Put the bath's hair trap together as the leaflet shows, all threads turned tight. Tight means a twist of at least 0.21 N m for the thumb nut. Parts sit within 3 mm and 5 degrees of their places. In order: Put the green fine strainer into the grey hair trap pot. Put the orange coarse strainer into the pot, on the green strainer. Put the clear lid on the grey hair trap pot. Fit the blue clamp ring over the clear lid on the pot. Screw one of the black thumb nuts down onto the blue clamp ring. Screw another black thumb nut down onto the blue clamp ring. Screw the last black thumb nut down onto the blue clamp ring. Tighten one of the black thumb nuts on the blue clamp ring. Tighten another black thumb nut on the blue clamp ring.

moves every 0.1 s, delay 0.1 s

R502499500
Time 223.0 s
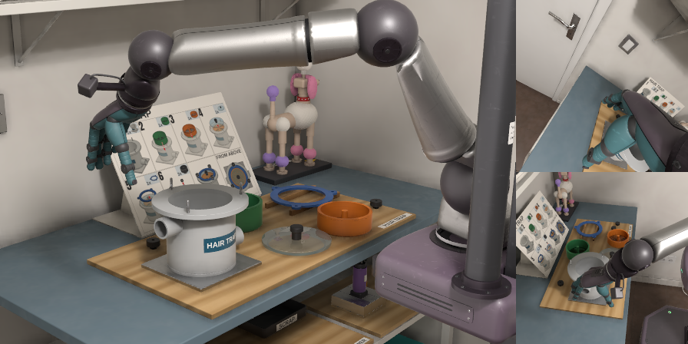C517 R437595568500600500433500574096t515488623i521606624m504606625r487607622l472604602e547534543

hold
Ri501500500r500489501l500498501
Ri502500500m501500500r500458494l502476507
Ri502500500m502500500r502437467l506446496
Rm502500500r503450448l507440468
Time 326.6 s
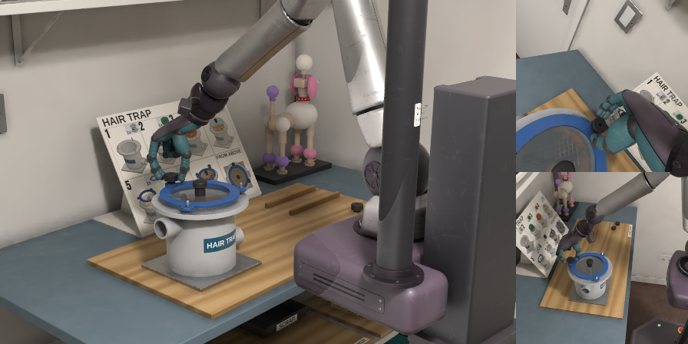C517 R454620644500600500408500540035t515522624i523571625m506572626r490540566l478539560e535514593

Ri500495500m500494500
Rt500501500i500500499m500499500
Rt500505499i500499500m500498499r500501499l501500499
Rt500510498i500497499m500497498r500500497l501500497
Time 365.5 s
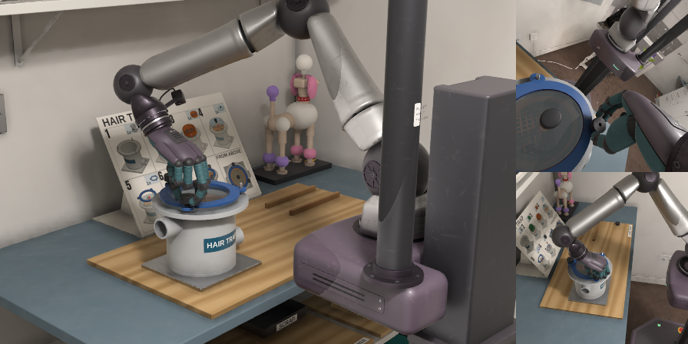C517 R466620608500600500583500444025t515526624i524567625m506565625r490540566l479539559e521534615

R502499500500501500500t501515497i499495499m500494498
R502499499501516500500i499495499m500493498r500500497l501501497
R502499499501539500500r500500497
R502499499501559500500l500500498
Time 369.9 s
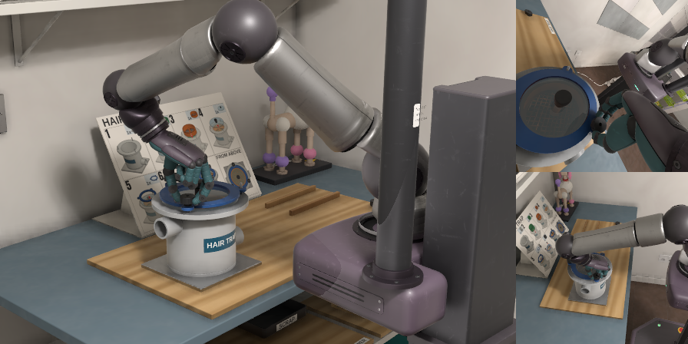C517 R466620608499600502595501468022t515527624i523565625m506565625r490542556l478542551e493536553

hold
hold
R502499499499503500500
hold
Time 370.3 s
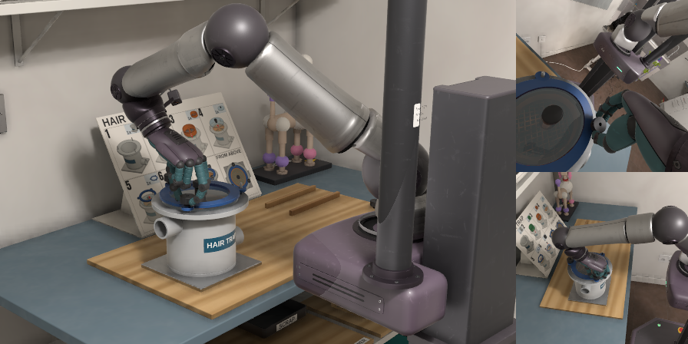C517 R465620608500600501586500449022t515528624i523565625m506565625r490542556l478542551e492537556

hold
R502499500500495500500t501511497m500495498
R502499500500488500500t500505499i500498499m500498499
R502500500500469500500t500499500i500501500m500501500
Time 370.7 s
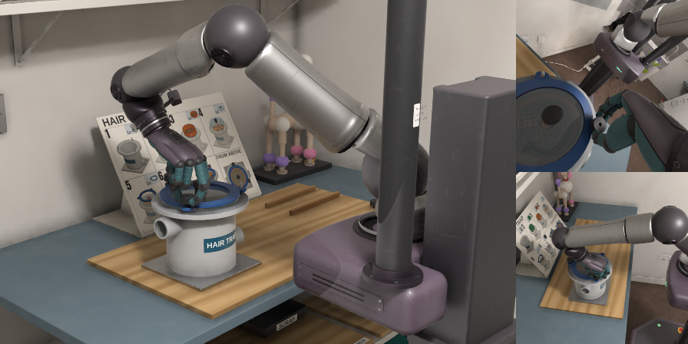C517 R466620608500600500588500453023t515527624i523565625m506565625r490542556l478542551e492537556

R502500500500450500500t500497500i500503500m500503500
R502499500500435500500t500496500i500505500m500505500
R501499499500428500500t499497500i500503500
R501498500500425500500t499498500
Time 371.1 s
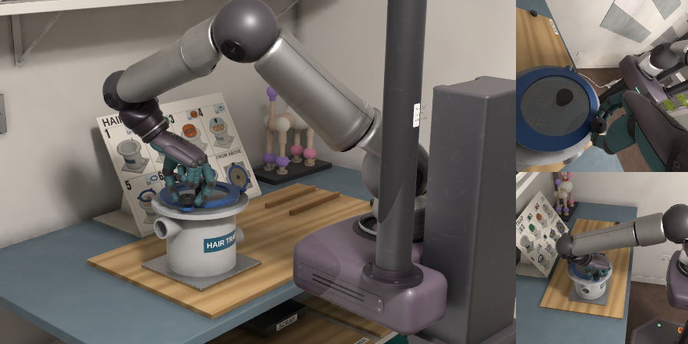C517 R466620608500600500599500510032t515523624i523569625m506569625r490542556l478542551e498532548

R501499500501424500500i500501501m500503500r500498503l500499501
R501499501501424500500i500502501r500498506l501498505
R500499500501425500500r500500505l500499504
R500499499501425500500r500500503l501498504
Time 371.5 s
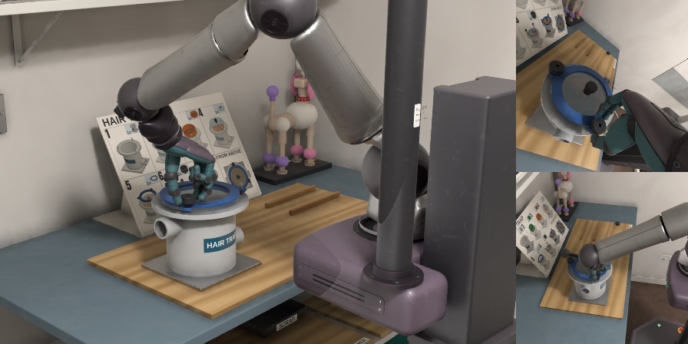C517 R466620609499600500560500580035t515522624i523571626m506572625r490541561l478540555e514521543

R500499499501425500500r500500502l501498503
R500500499501424500500r500500502l501499503
R500500498500426500500r500500502
R500500497500436500500r500500502
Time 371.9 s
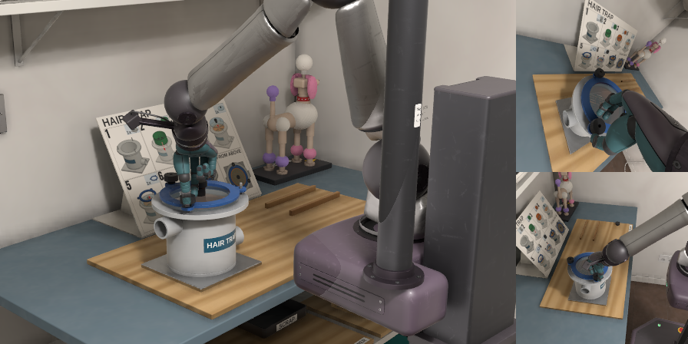C517 R466620609500600500483500599035t515522624i523571626m506572625r490541564l479539558e532511549

R500500497500447501500r500500502l500500501
R501500498500456501500l500500501
R501500499500462501500
R501499500501469501500
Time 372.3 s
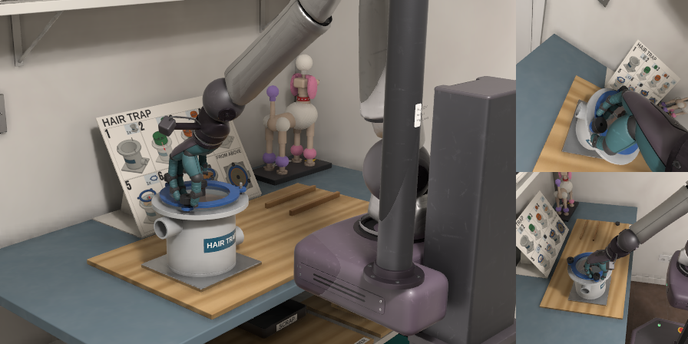C517 R465621608501600499434501575035t515522624i523571626m506572625r490541565l479539559e541508559

R501498501501475501500
R501498501501480501500
R501498501500482500500
R501499501500483500500e509499518
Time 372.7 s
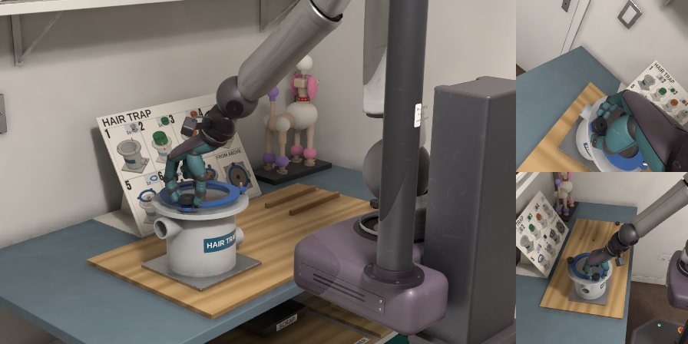C517 R465621608500600500417500556035t515522624i523571626m506572625r490541566l479539559e545507565

R502499501500483500500
R502499500500483500500
R501499500500483500500
R501499500500481500500e506501518
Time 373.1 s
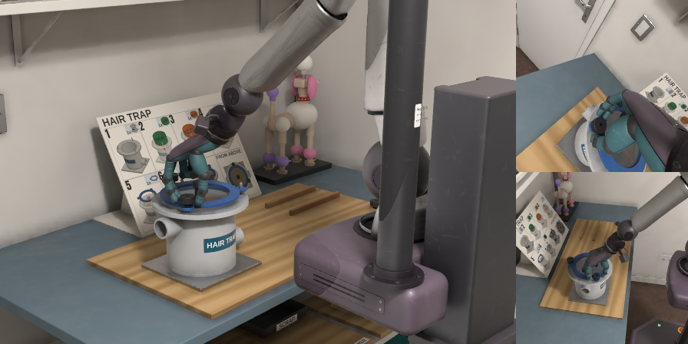C517 R465620609501600500408500540035t515522624i523571626m506572625r490541566l479539559e548507571

R501499500500477500500
R500499500500473501500
R500498500500469501500
R500498500500468501500
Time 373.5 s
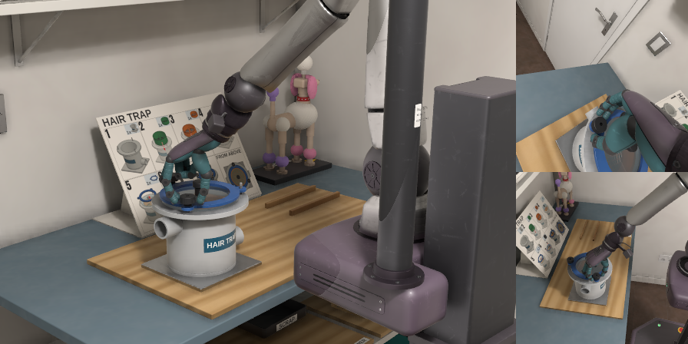C517 R465621608501600500401501514035t515522624i523571626m506572625r490541566l479539559e550508578

R501498500500459501500
R501499499500447501500
R501500500500435501500
R501500500500429500500e480523556
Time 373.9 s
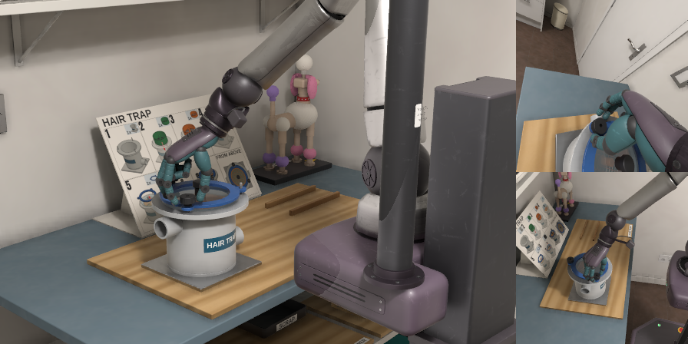C517 R465620608500600501407500463035t515522624i523571626m506572625r490541566l479539559e549511591

R502500501500426500500
R503500500500426499500
R503500500500426499500
R503500500500426499500
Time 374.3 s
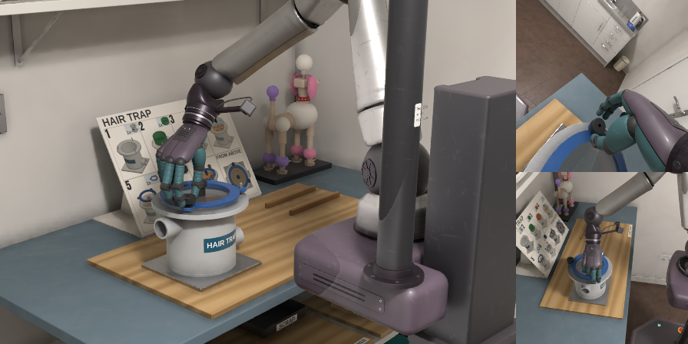C517 R465620608499600501463500407035t515522624i523571626m506572625r490541566l479539559e540520607

R503500500500425499500
R502500500500425499500
R502500500501425499500
R501500500501426499500
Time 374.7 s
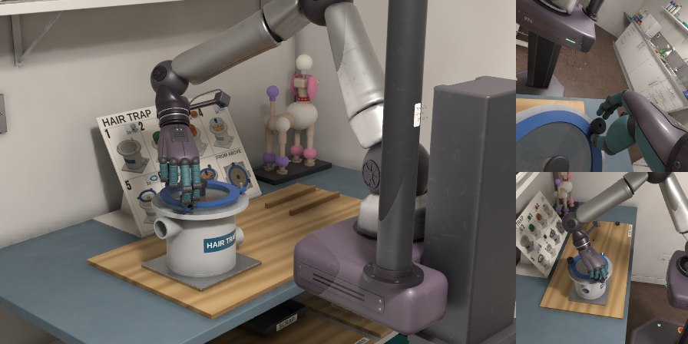C517 R466620608499600500543500410035t515522624i523571626m506572625r490541566l479539559e528530615

R501500500501440499500
R501500500501462499500
R501499500
hold
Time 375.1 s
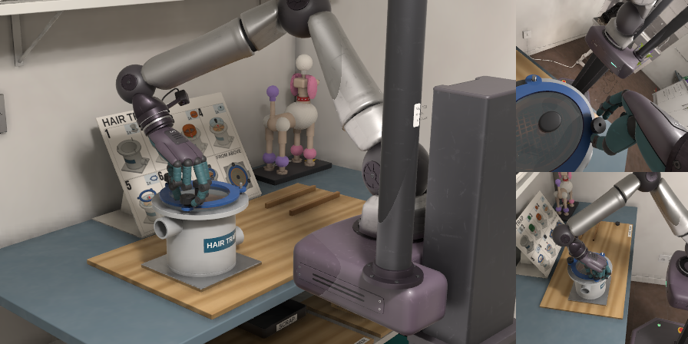C517 R466620608500600500582500443035t515522624i523571626m506572625r490541566l479539559e521533615

hold
hold
Rt500505500i500494500m500495500
hold
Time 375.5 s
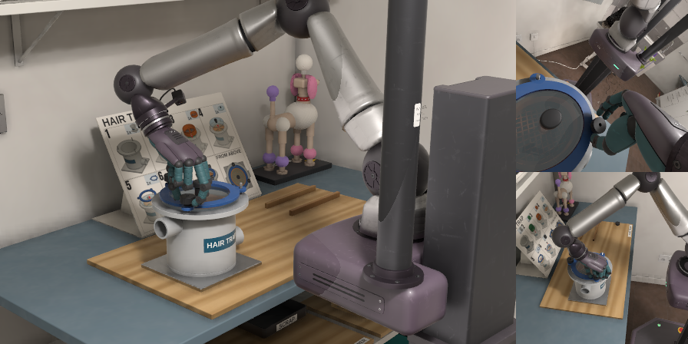C517 R466620608500600500583500444033t515523624i523570626m506571625r490541566l479539559e520533614

Rt500505500i500494500m500495500
Rt500504500m500495500
Rt500504499i500498499m500498499
Rt501508498i500496499m500498499r500500498l500501498
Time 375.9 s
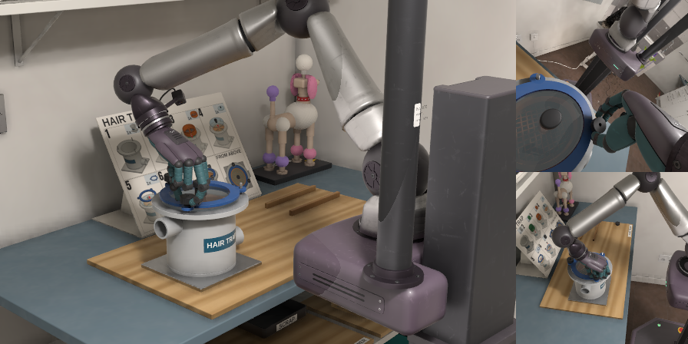C517 R466620608500600500583500444024t515526624i524566626m506565625r490541565l479539559e520533614

Rt501512497i499494498m500497498r500500497l501500497
Rt501507498i499496499m500499499l501500497
R502499499500505500500t500505499r500500497l501500497
R501499499500525500500t501506499m500499500r500500497
R501499499500547500500t501509498i500495499m500498500l500500498
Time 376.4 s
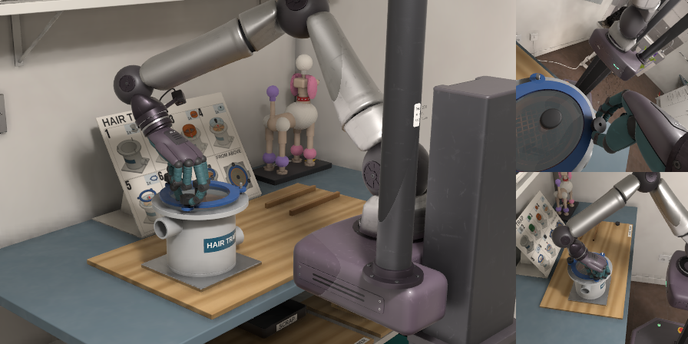C517 R466620608500600500582500442024t515527624i523565625m506565624r490541562l479539555e521533615

R501500499499564500500r499500497l500500498
R502499500499572500500t502510498m500498499l500501498
R501499500499576500500t503512497i499495498m500498499r500501497l500501498
R501499500500577500500t504513497m500497499r500501498
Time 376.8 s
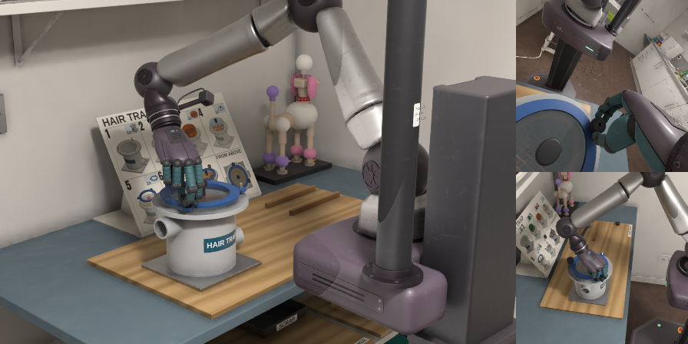C517 R465620608500600500529500404022t513527624i524564625m506563624r490541558l479540553e531528615

R501499500500577500500t505513496m500498499l500501499
R501499499500576501500t505513497i499495499r500501499
R501499499500576501500l500501499
R501499499500577501500t506513497r500501499l500501499
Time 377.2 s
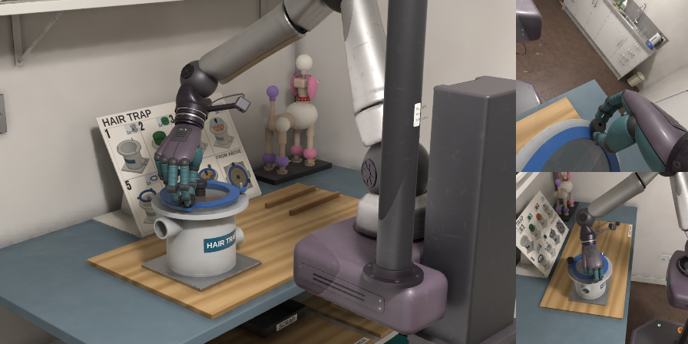C517 R465621608501600500449501414021t513527624i524564625m506563624r490542557l478541551e544517604

R502499499500577501500
R502499500500574501500r499501499
R502499499500561501500
R502499499500547501500
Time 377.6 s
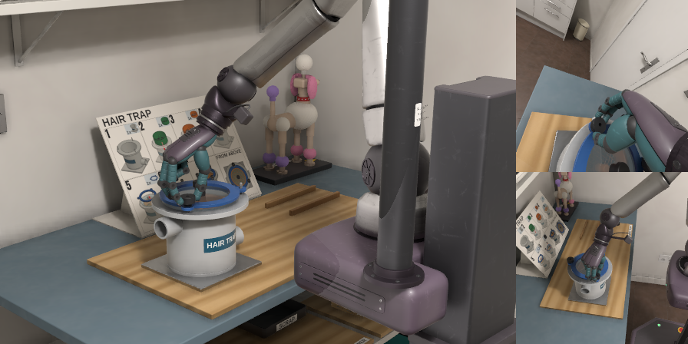C517 R465621609501600500402501479021t513527624i524564625m506563624r490543556l478542551e550509586

R501500499500536500500i499494498
R501500498500531500500t506513497
R501499498501529500500
R501499498501526500500
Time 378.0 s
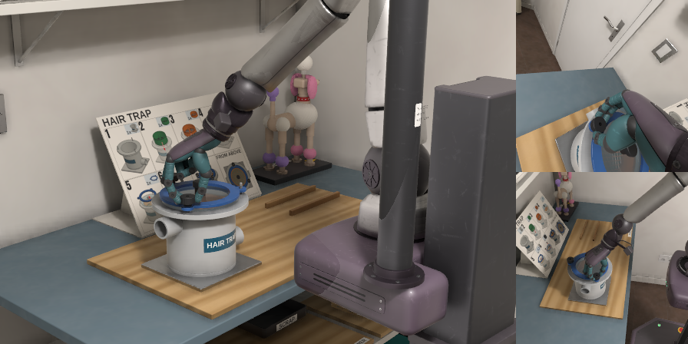C517 R466621609501600499402501521021t514528624i524564625m506563624r489543556l478542551e549507577

R500499498501523500500
R500499498500520501500
R500499498500518501500
R500499498500518501500t507512497e492500480
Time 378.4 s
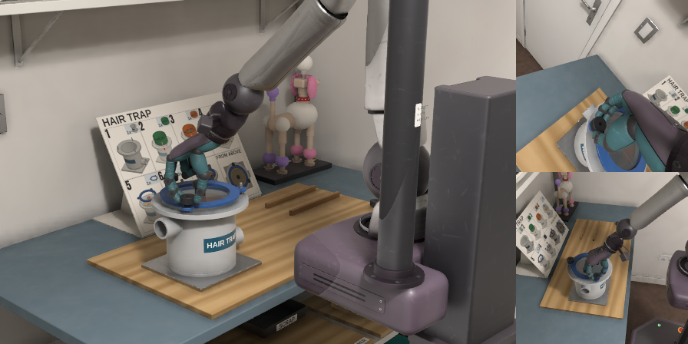C517 R466621609501600499411501545021t514528624i524565625m506564624r489543556l478542551e547507569

R500499498501518500500
R500499499501518500500
R500499499501518500500
R499499499501522500500
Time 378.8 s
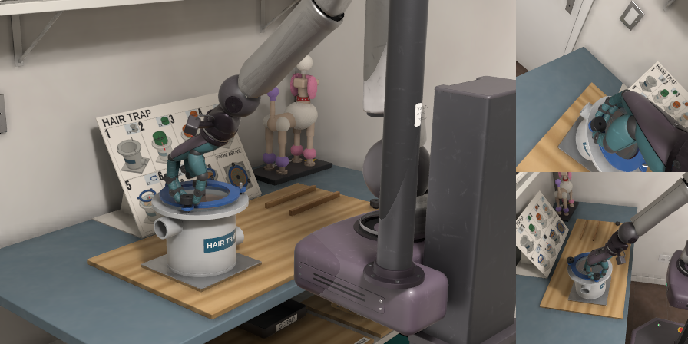C517 R466621609500600499421501561021t515528624i524565625m506564624r489543556l478542551e544507562

R499499499500529500500e484504475
R499499499501535500500
R499499499501541500500
R499499499501551500500
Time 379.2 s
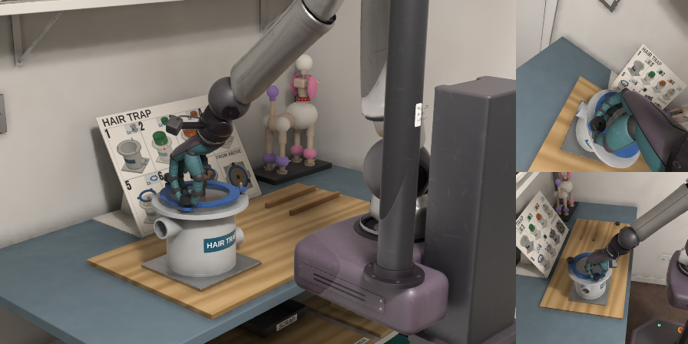C517 R466621609500600499444501583021t515528624i524565625m506564624r489543556l478542551e539509554

R499499499501561500500
R499499499501570500500
R500499499501574500500
R500499499501575500500
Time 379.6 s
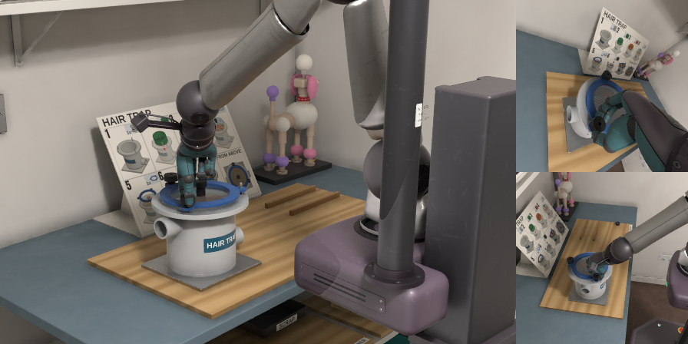C517 R466621609500600499507501600021t516528624i524565625m506563624r489543556l478542551e524515544

R500499500500575500500
R500499500500576499500
R500499500499576499500
R500499500499576499500
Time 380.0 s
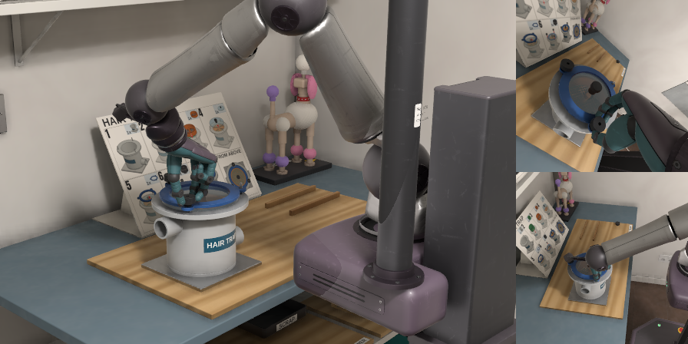C517 R466621608499600500578500563021t516528624i524565625m506563624r489543556l478542551e505527542

R500499500500576500500
R501499501500576500500
R501499501500573500500
R501499501499555500500t503512497i498492498
